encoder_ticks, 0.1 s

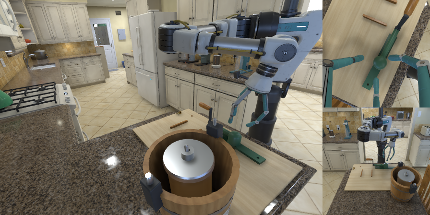R joints 89 39 -99 127 -95 99 128, 311 -151 150, -2 -27 -96, -77 62 -16, 71, tips 0 -42 199, 36 21 199, -36 21 199. Torso joints 509. Base. Camera 950 -191 497, -81 -39 -43, -41 91 -6
3064,2495,926,3496,962,3177,3506,71,0,-42,199,36,21,199,-36,21,199,509,0,0,2048

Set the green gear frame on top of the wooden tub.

3022,2474,903,3472,940,3167,3591,72,0,-42,199,37,21,199,-36,21,199,509,0,0,2048
